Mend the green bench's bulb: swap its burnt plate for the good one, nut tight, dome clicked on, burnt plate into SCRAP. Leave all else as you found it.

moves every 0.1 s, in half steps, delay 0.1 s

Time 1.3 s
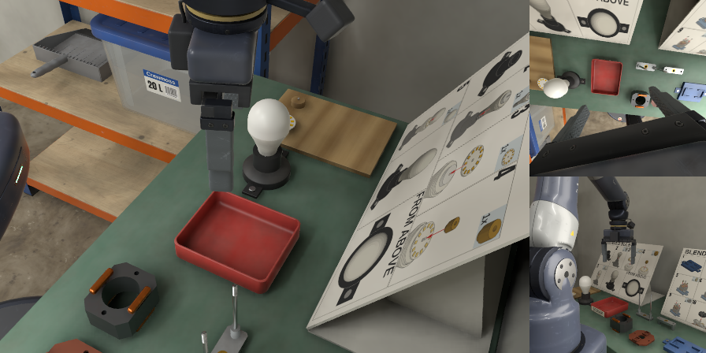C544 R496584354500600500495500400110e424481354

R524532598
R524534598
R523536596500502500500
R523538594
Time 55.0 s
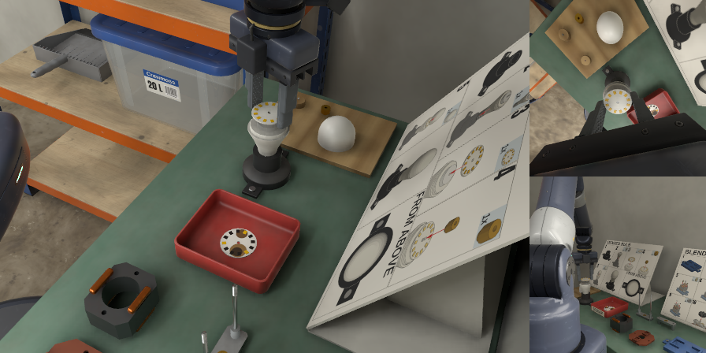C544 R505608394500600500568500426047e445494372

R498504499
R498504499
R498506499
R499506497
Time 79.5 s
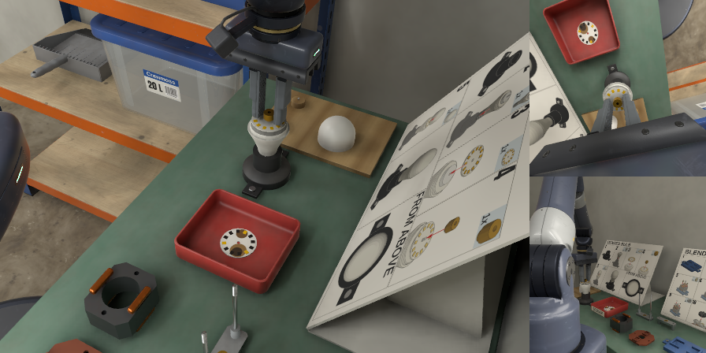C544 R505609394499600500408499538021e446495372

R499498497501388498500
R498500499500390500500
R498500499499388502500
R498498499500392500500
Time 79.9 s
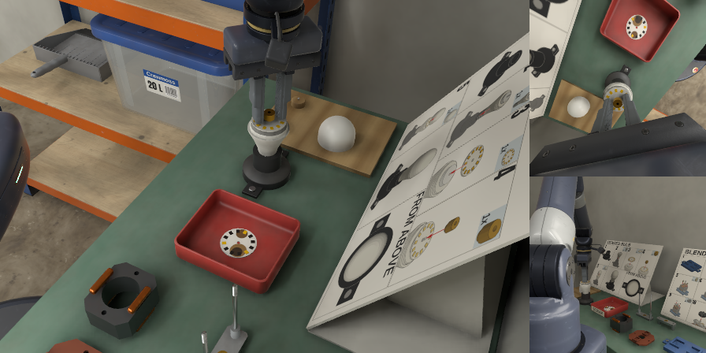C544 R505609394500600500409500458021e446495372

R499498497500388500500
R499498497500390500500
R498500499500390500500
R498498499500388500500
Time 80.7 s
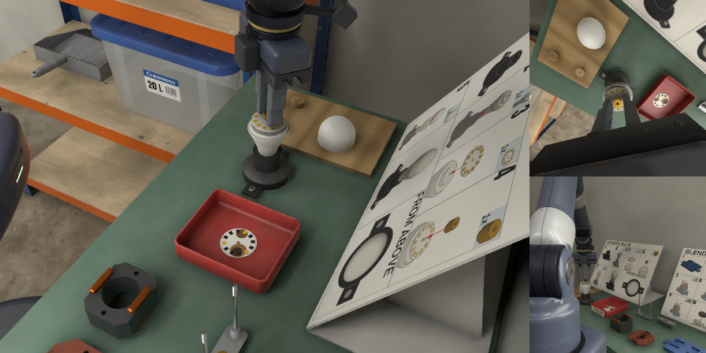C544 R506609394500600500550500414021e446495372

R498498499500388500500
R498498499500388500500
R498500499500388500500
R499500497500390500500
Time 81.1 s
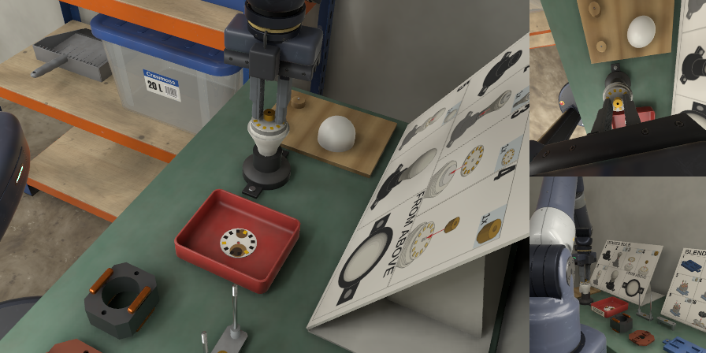C544 R505609394500600500599500490021e446495372

R499498497500390500500
R499498497500388500500
R498498499500388500500
R498498499502390501500
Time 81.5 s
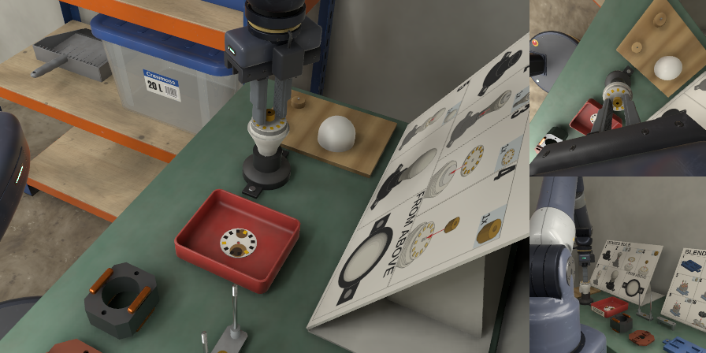C544 R505609394500600500581500559021e446495372

R498498499502390501500
R499498497500388500500
R498500499500396500489
R498500499500434500500
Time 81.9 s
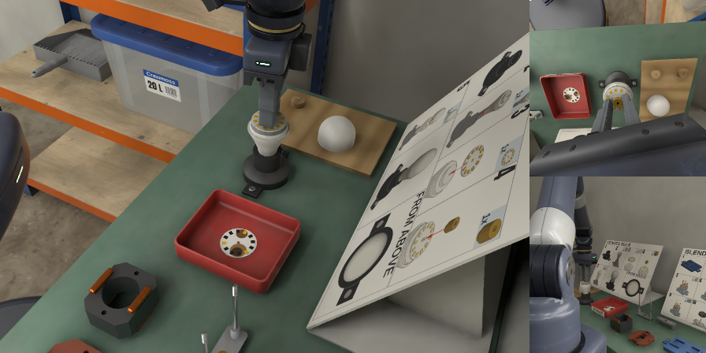C544 R505609394500600500512500599021e446495372

R499498497501482498500
R499498497501540498500
R499498497500586500500
R499498497500608500495
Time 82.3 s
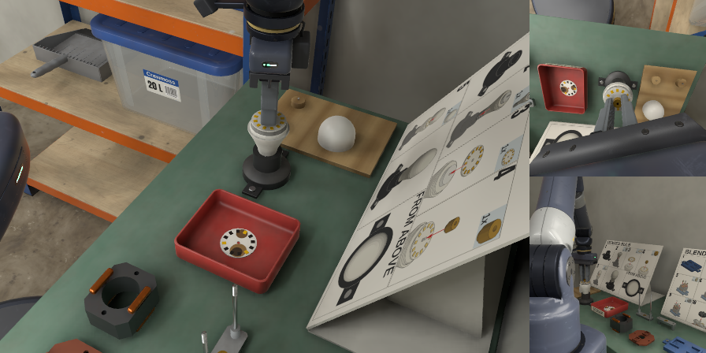C544 R505609394500600500514500599015e446495372

R499498497500614500500
R499498497500610500500
R499498497500610500500
R499498497500610500500
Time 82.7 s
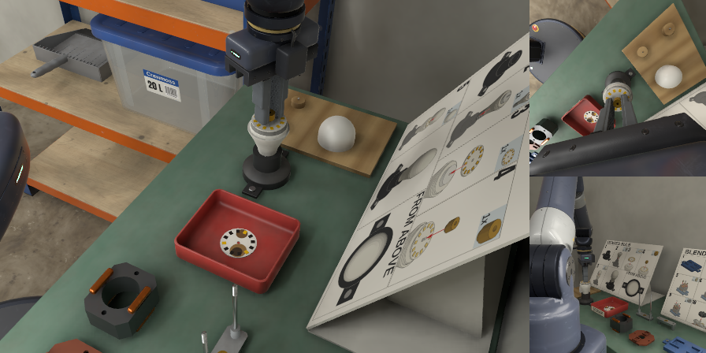C544 R505609394500600500583500556015e446495372

R499498497500612500500
R499498497500610500500
R499498497498612499500
R499498497498610499500
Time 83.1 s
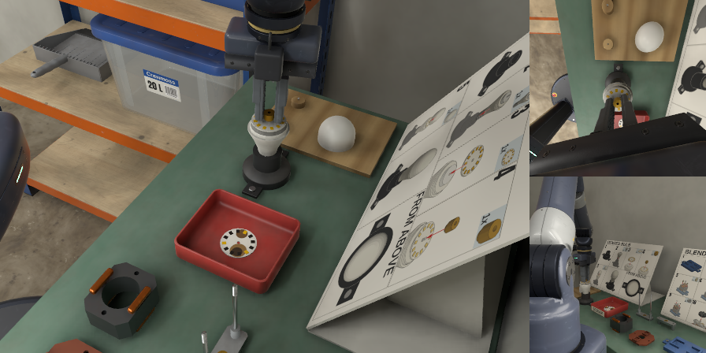C544 R505609394500600500597501476015e446495372

R499498497500612500500
R499498497501612498500
R499498497500610500500
R499498497500612500500
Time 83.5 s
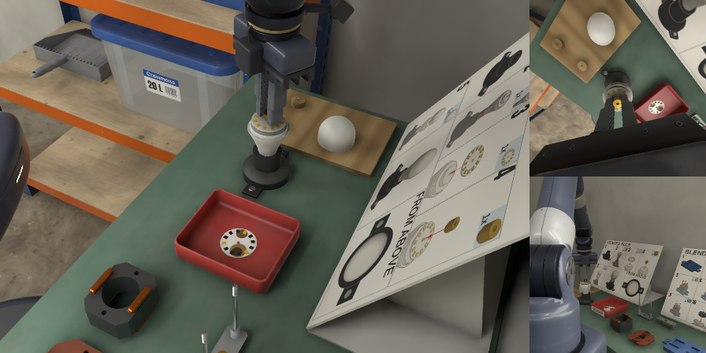C544 R505609394500600500537500407015e446495372

R499498497500612500500
R499498497500612500500
R499498497498612499500
R498498499498610499500
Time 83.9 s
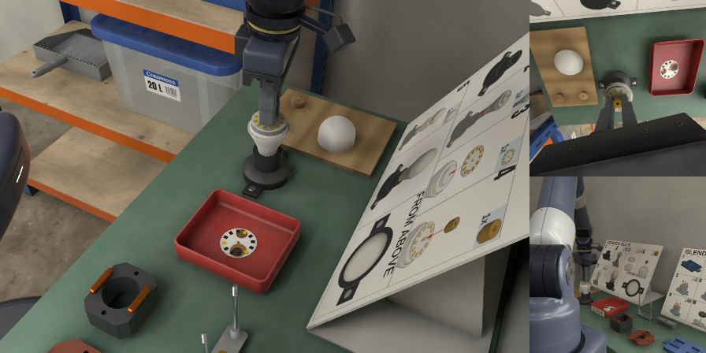C544 R505609394499600500466500406015e446495372

R498498499500610500500
R498498499501612498500
R499498497501614498500
R499498497500610500500
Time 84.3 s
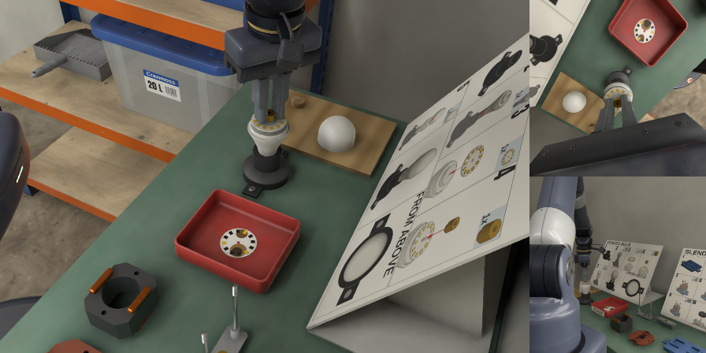C544 R505609394500600500407500463015e446495372

R498498499500602500500
R498498499500564500500
R499498497500522500500
hold
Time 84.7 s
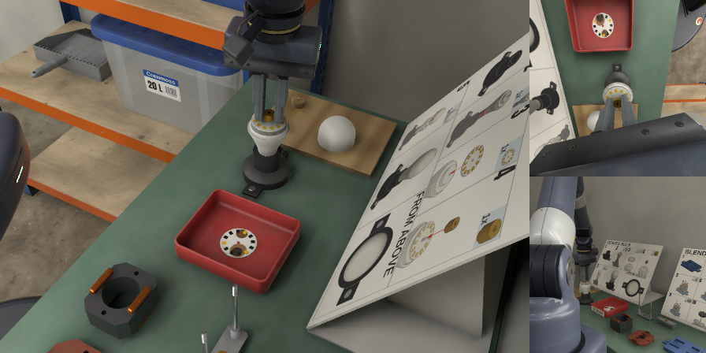C544 R505609394500600500402499521015e446495372

hold
R498498499500498500514
R498498499500490500506
R498498499500454500500
R499498497500418500500
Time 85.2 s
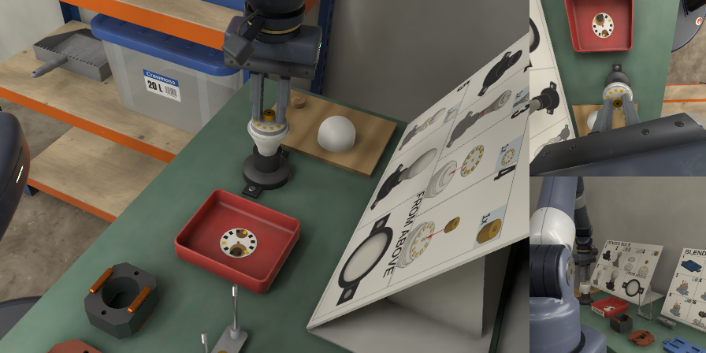C544 R505609394500600500402500518021e446495372

R499500497500400500500
R499500497500396500500
R498500499500394500500
R498498499502398501500
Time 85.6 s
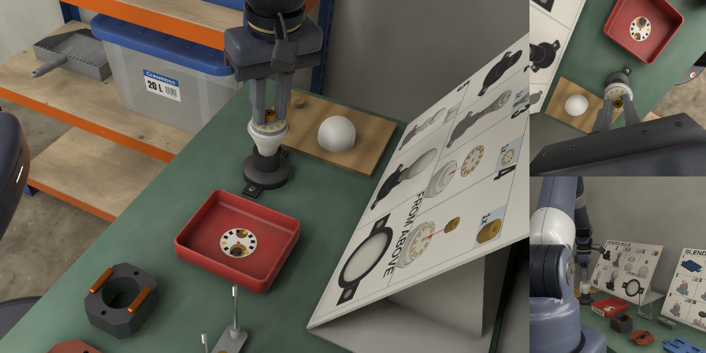C544 R505609394500600500413500451021e446495372

R498498499502398501500
R499498497500396500500
R499498497500398500500
R498498499500398500500
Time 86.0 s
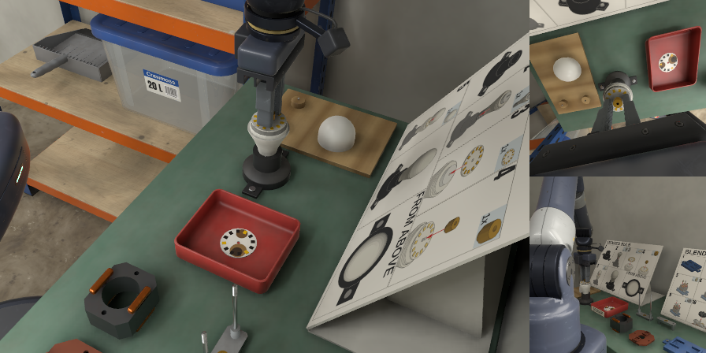C544 R505609394500600500472500404021e446495372

R498498499500396500500
R498498499500396500500
R499500497500396500500
R499500497500398500500
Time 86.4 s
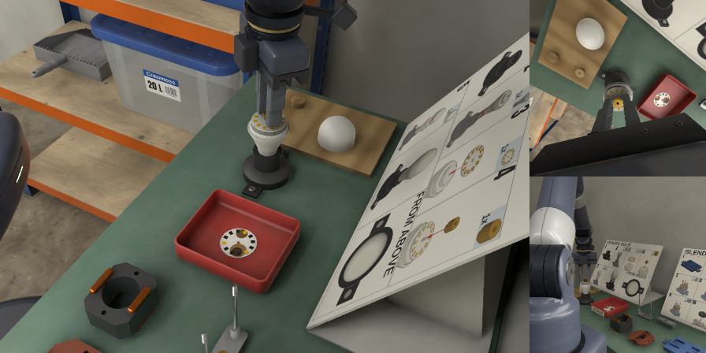C544 R505609394500600500555500417021e446495372

R499498497500394500500
R498498499500396500500
R498498499500396500500
R498500499500396500500
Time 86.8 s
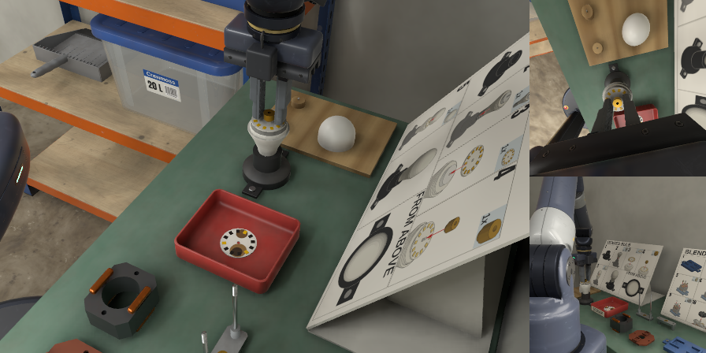C544 R505609394500600500598500481021e446495372

R499498497500396500500
R499498497500394500500
R498498499500398500500
R498500499500396500500
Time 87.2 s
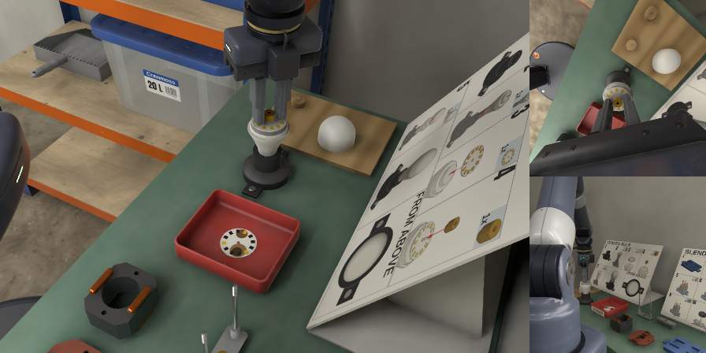C544 R505609394500600500588500547021e446495372

R498500499500396500500
R499498497500402500479
R499498497500438500500
R499498497500482500500
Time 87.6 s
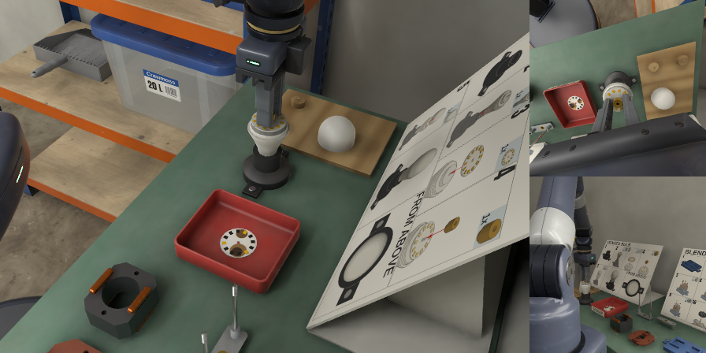C544 R505609394500600500526500596016e446495372

R499498497500538500500
R499498497500582500500
R498498499500600500500
R498498499500604500500
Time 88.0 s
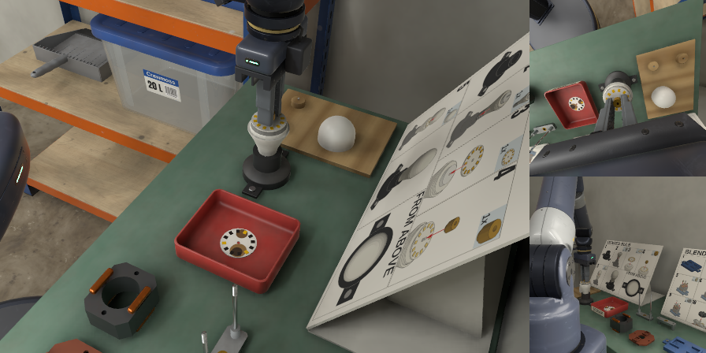C544 R505609394500600500559500581014e446495372

R499498497500606500500
R499498497500604500500
R499498497500604500500
R499498497500604500500
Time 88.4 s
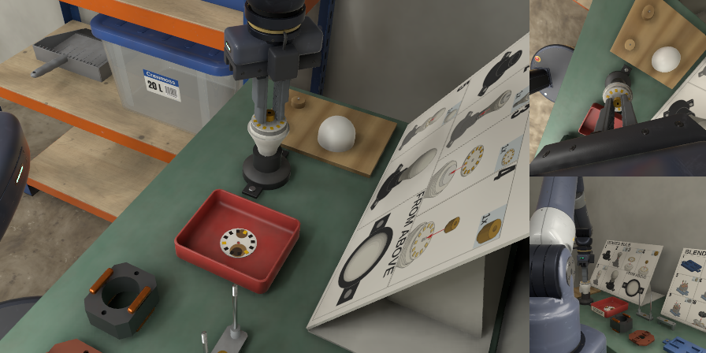C544 R505609394499600500597500525014e446495372

R499498497500604500500
R499498497498604499500
R498498499498602499500
R499498497500604500500
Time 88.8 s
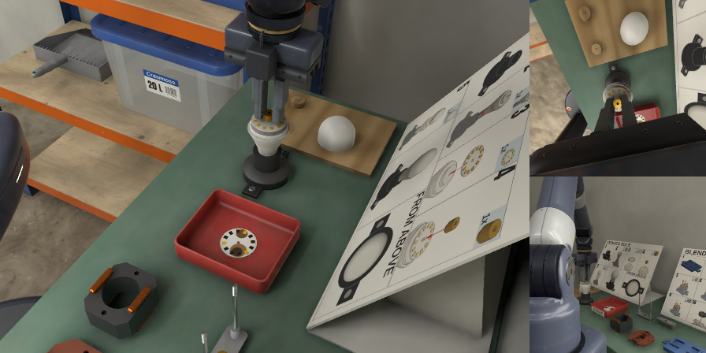C544 R505609394499600500586501449014e446495372

R499498497501604498500
R499498497499604497500
R499498497500604500500
R499498497500604500500
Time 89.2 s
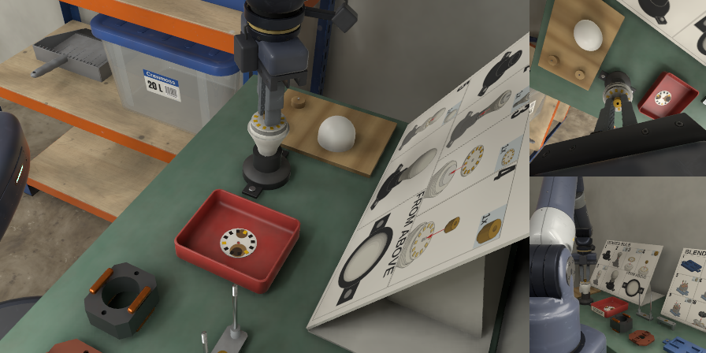C544 R505609394500600500525500403014e446495372

R499498497500604500500
R499498497500606500500
R499498497498604499500
R499498497498604499500
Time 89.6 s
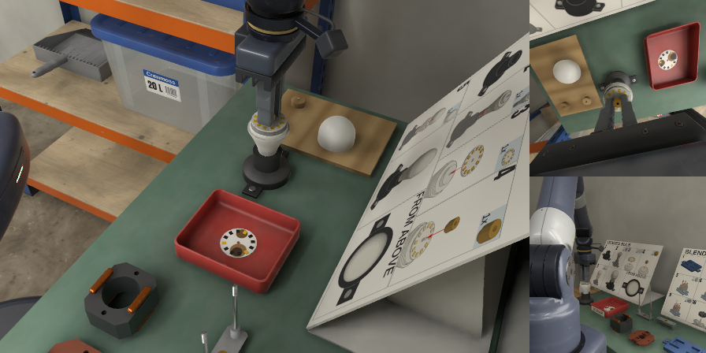C544 R505609394500600500450500414014e446495372

R499498497500606500500
R499498497500604500500
R499498497500606500500
R499498497500600500500
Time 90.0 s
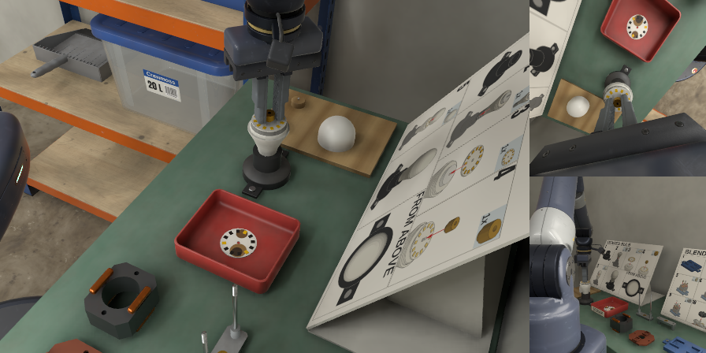C544 R505609394500600500403500474014e446495372

R499498497500582500500
R499498497500558500500
R498498499500530500500
R500498500500512500500
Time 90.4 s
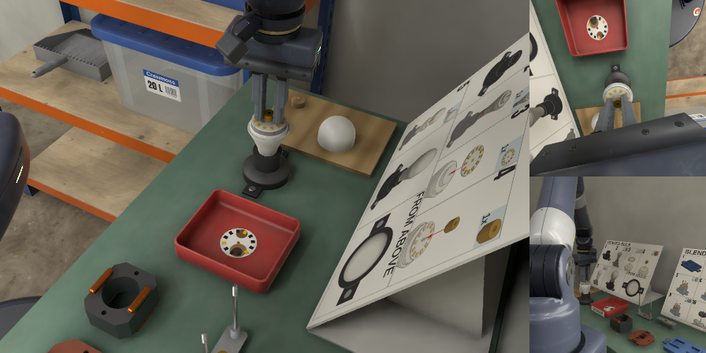C544 R505609394500600500406499533015e446495372

hold
hold
R498500499501542498500
R498500499501580498500
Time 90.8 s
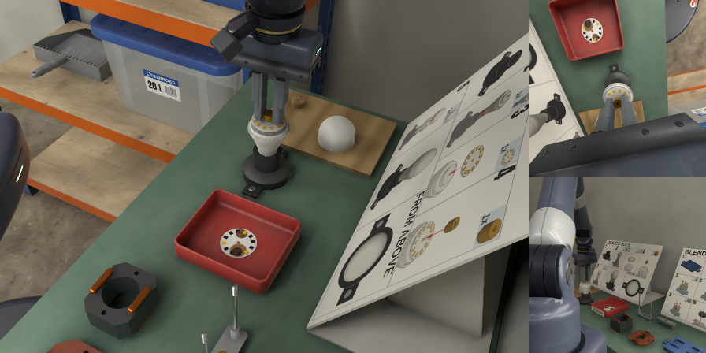C544 R505609394499600500407499538015e446495372

R499500497500578500500
R499498497500554500500
R498498499500530500500
hold
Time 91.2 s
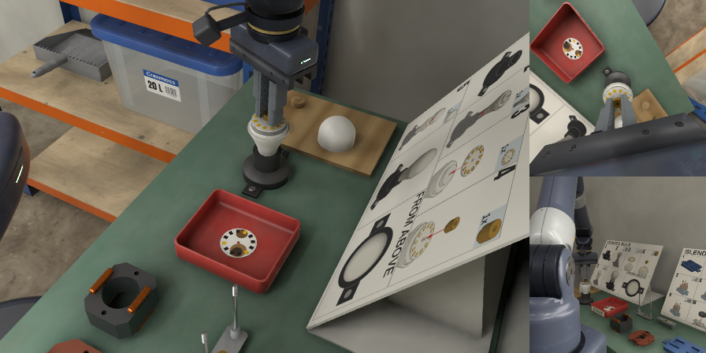C544 R505609394500600500437500577014e446495372

hold
R501498498500500500514
R501498498500500500512
hold
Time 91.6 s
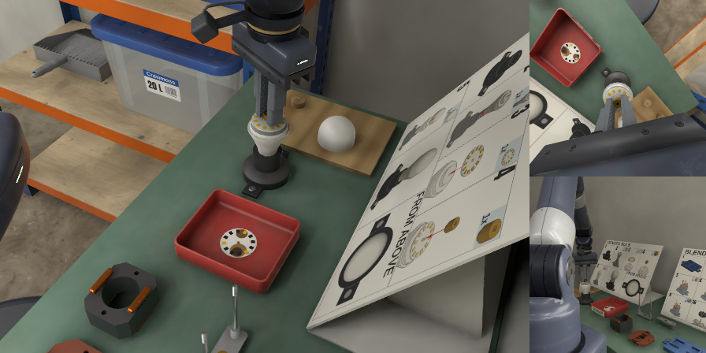C544 R505609394500600500440500580014e446495372

R496500499
hold
hold
hold
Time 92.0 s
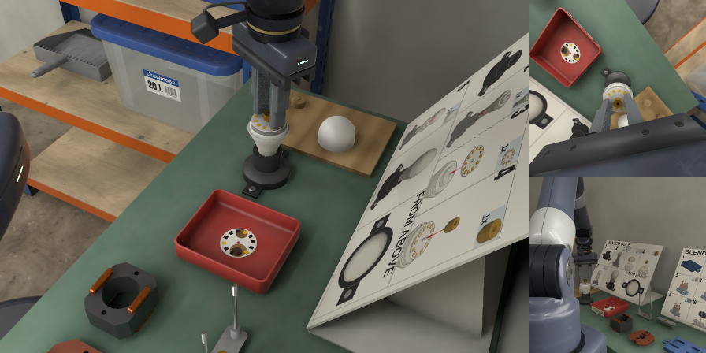C544 R505609394500600500441500580026e446495372

R500476500500490500500
R506456502500472500500
R528462517500442500500
R552476534500414500540
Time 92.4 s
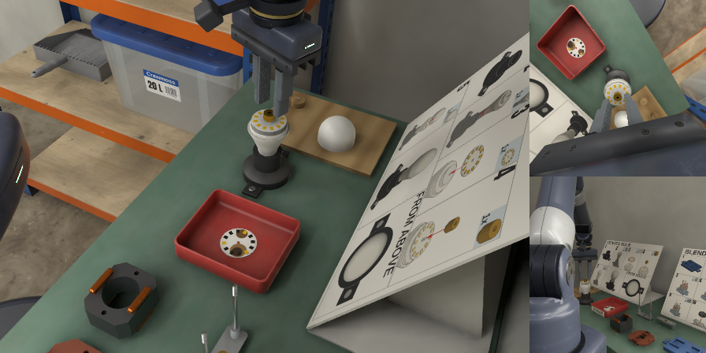C544 R507603395500600500429500570026e444493371

R563490542500404500540
R568498542500402500540
R570504543500400500538
R567512544500398500500
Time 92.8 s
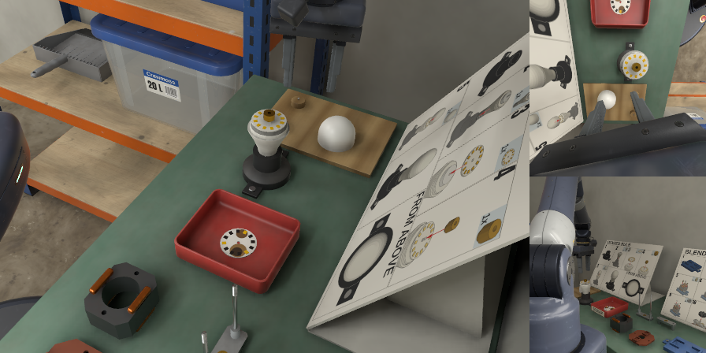C544 R521602404499600500400499506052e452500376

R556532538500398500500
R542554526502402501500
R523566513503412499500
R509566503501426498500
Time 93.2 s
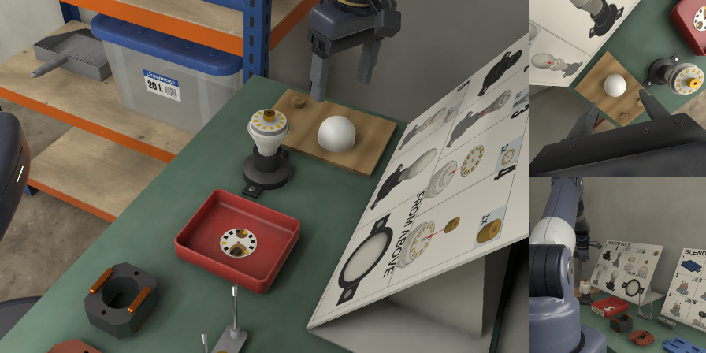C544 R532611411499600500423499436076e462513381

R500550500501456498500
R498532499
R497514497
hold
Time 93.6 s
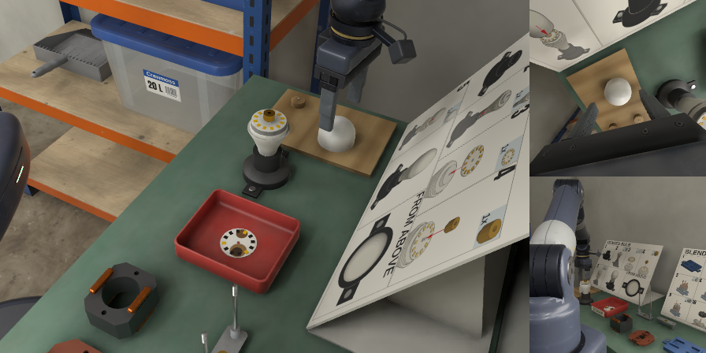C544 R533621412500600500443500418076e466519383

hold
R498498499
R498498499
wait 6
R499514497500500500493
R499532497
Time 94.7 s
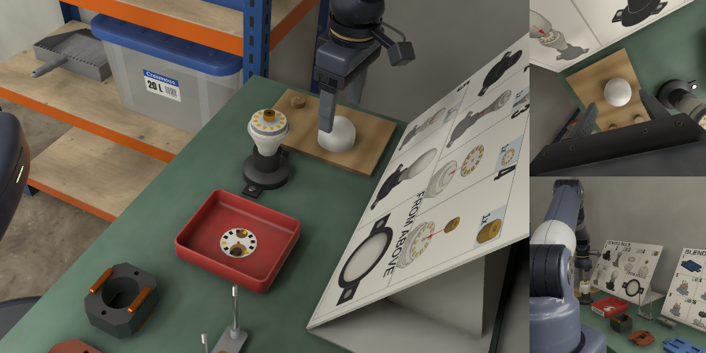C544 R533621412500600500442500418076e466519383

R499542497
R499540497
R499532497
R499522497
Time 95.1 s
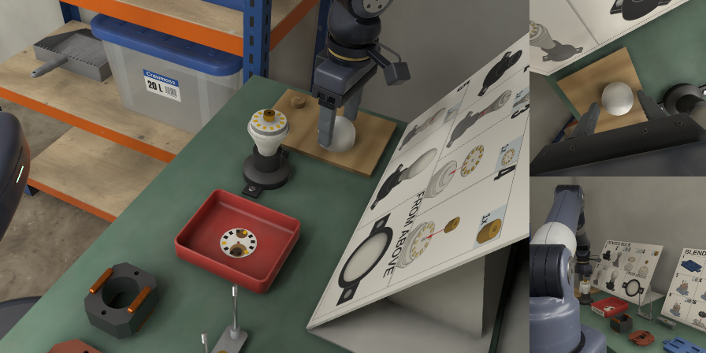C544 R533629412500600500442500418069e468523384

hold
R498502499
R498498499500500500483
hold
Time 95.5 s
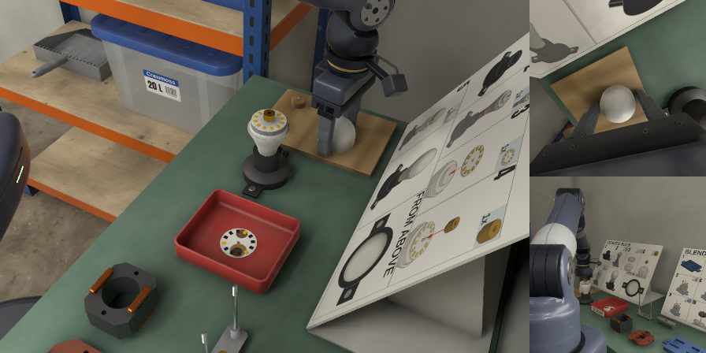C544 R533632412500600500442500418069e469525384

hold
hold
hold
hold
R499474497500500500494
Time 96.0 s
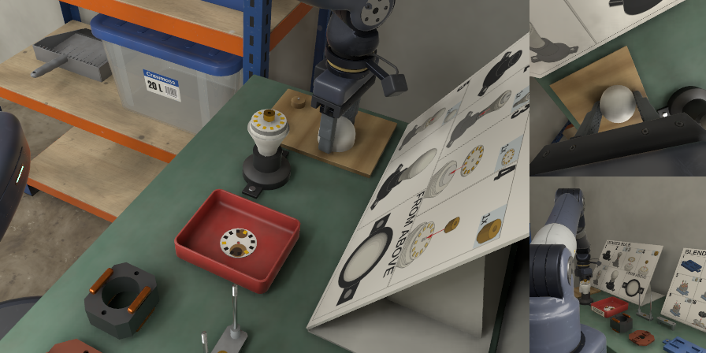C544 R533632412500600500442500418057e469525384

R499450497500498500500
R496426499501488498500
R494412498500478500500
R486408491500472500500
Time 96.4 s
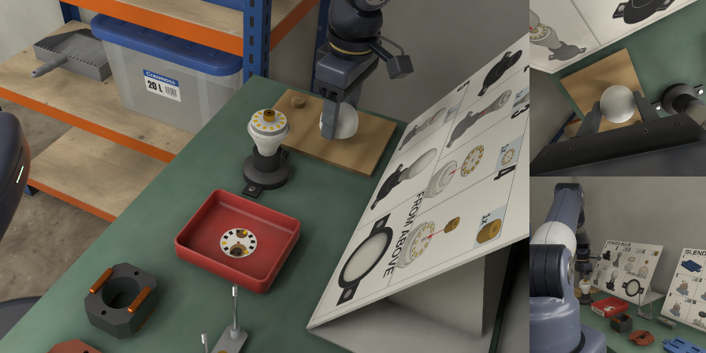C544 R533623412500600500446500416057e466520383

R475414482500466500500
R450434467499464502500
R433458456499464502500
R423478448500464500500
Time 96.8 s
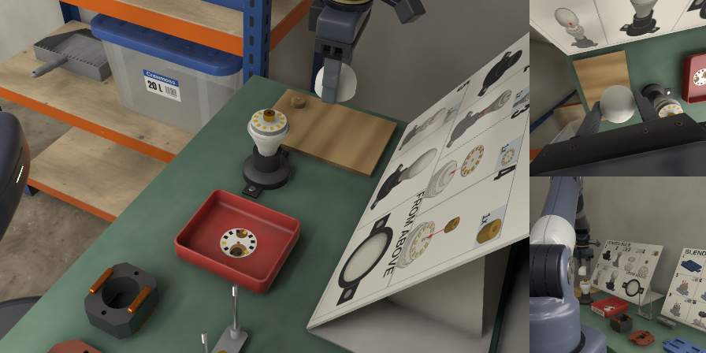C544 R527606408500600500467500406057e458507379

R419492447500466500500
R422502450499474502500
R434508459499486502500
R459516472499494502500
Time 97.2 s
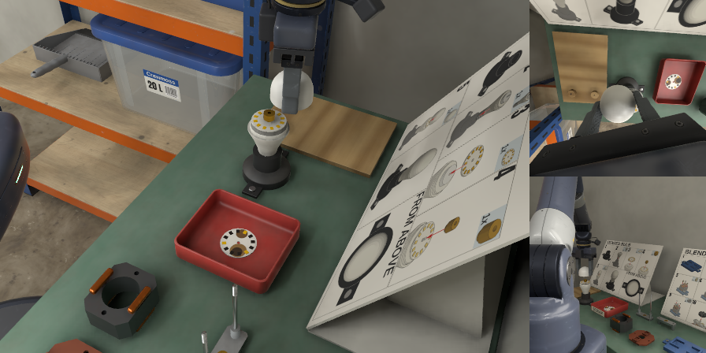C544 R511603397501600500491500400057e447495373

R483520487
R495514496
hold
hold
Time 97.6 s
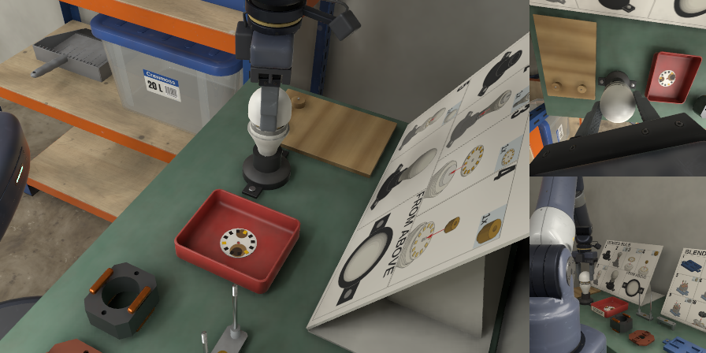C544 R505607394500600500494500400057e445494372

R498498499
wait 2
R498508499
R498518499
R498520499
R499516497
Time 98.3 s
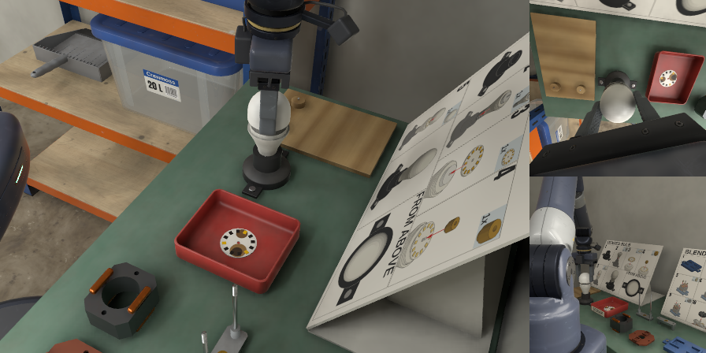C544 R505609394500600500494500400057e446495372

R499512497
R499510497
R498508499
R498506499
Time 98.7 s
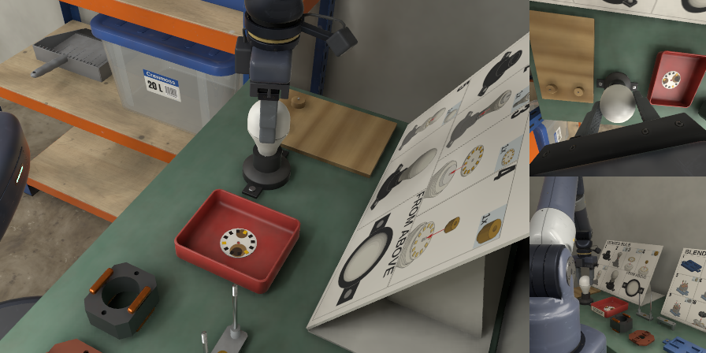C544 R505612394500600500494500400057e448496373

R498506499
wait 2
R499500497
R499496497
R498494499
hold
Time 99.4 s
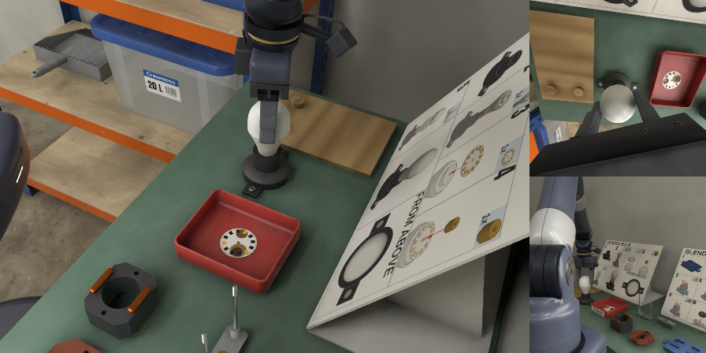C544 R505612394500600500494500400057e448496373

hold
R498496499502500501527
R499494497
R499480497
R498462499
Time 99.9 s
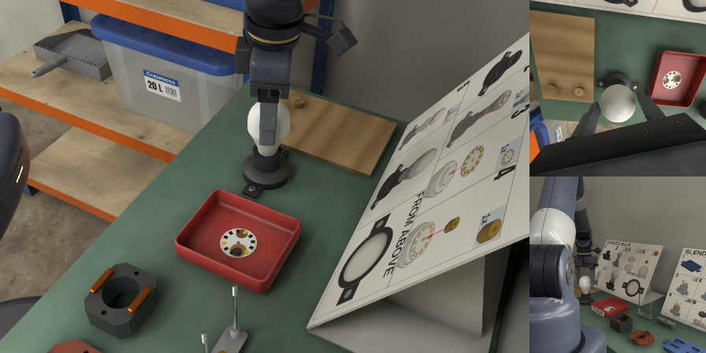C544 R505611394499600500494500400076e447495372

R498440499
R499426497
R499426497
R499436497
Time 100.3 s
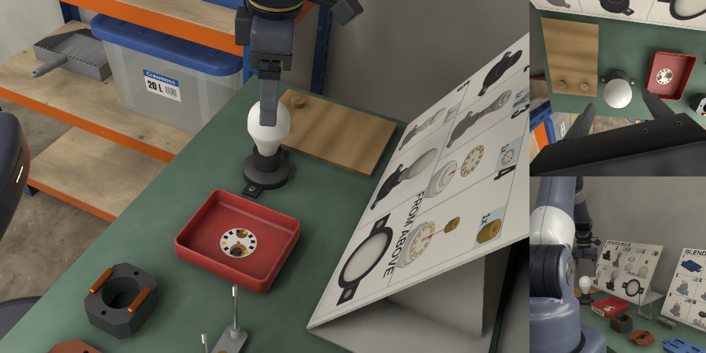C544 R505600394500600500494500400084e442492370

R498452499
R498472499
R499488497
R499494497
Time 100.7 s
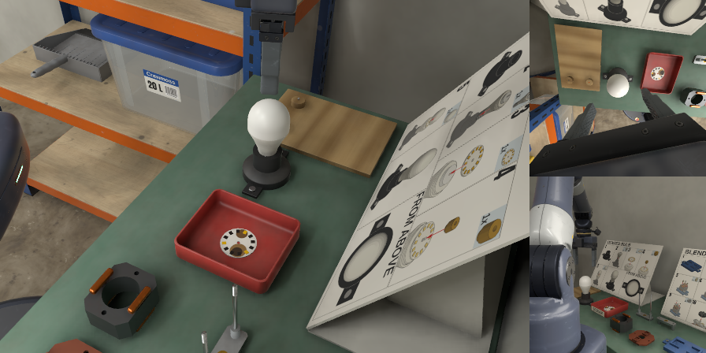C544 R505589394499600500494500400084e437489369

hold
hold
hold
hold
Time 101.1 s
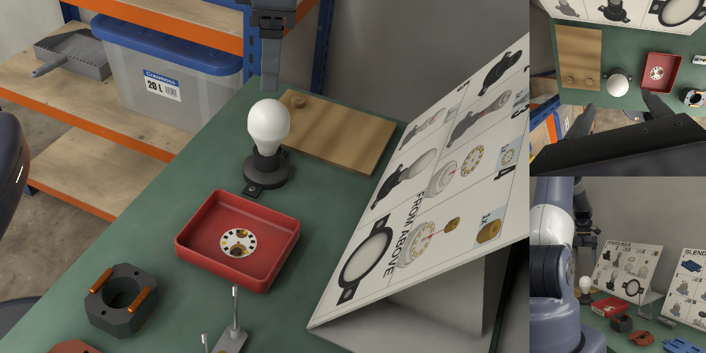C544 R505589394499600500494500400084e437488369

hold
hold
hold
hold
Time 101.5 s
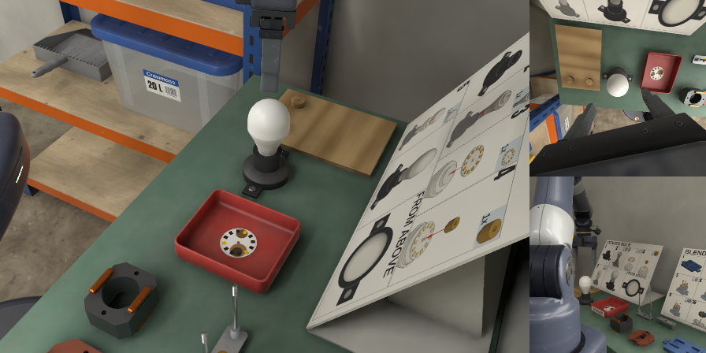C544 R505589394499600500494500400084e437488369

done
